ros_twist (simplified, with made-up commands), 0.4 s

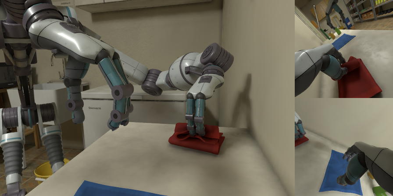R 790 119 167, 7 3 -100, 86 51 8, 74, tips 21 11 153, 30 105 155, 6 105 155. L 704 435 54, 10 -14 -99, -51 84 -17, 3, tips 25 -51 150, 31 -77 155, 6 -73 153. Camera 1134 24 259, -85 48 -19, 50 87 -3

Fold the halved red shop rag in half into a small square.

right_twist: {linear: {x: 0.000, y: 0.001, z: 0.000}, angular: {x: 0.00, y: 0.00, z: 0.00}}
right_gripper: {position: 0.074}
right_thumb: {thumb_x: 0.000, thumb_y: 0.000, thumb_z: 0.000}
right_index: {index_x: 0.000, index_y: 0.000, index_z: 0.000}
right_middle: {middle_x: 0.000, middle_y: 0.000, middle_z: 0.000}
left_twist: {linear: {x: -0.004, y: 0.005, z: -0.010}, angular: {x: -0.01, y: 0.00, z: 0.00}}
left_gripper: {position: 0.000}
left_thumb: {thumb_x: 0.000, thumb_y: 0.000, thumb_z: 0.000}
left_index: {index_x: 0.000, index_y: 0.000, index_z: 0.000}
left_middle: {middle_x: 0.000, middle_y: 0.000, middle_z: 0.000}
